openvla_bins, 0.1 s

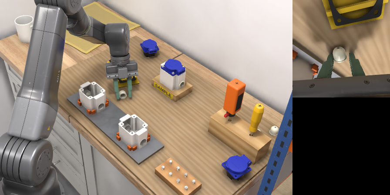R -82 -11 1444, 6 92 38, 98 -13 16, 34. Base. Camera 991, 1 -74 -67

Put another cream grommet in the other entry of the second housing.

128 129 127 138 127 129 79 128 128 128
